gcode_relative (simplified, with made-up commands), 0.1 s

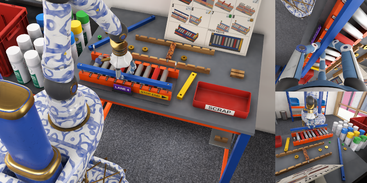R 335 -104 98, 9 1 -100, 99 5 9, 25, tips 0 -9 146, 20 17 148, -20 18 148. Base. Camera -529 -518 1077, 61 25 -75, 36 -93 -1

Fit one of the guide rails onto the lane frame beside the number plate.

G91 G1 X1.8 Y0.1 Z-0.3 A0.0 B0.0 C0.0 S10.9
M100 (thumb) 0.0 4.0 -2.0
M100 (index) -1.0 -5.0 -3.0
M100 (middle) 1.0 -6.0 -3.0
